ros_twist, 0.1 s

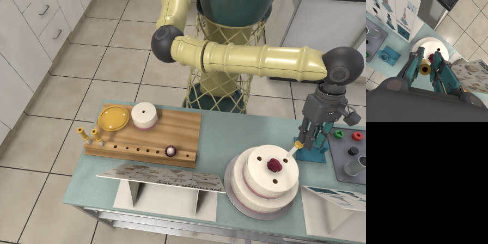R 802 258 392, 28 12 -95, 41 -91 1, 24. Camera 1182 -49 991, -53 -10 -84, -18 98 -1

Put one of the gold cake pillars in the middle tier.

twist: {linear: {x: 0.004, y: 0.016, z: -0.031}, angular: {x: 0.00, y: 0.00, z: 0.00}}
gripper: {position: 0.001}
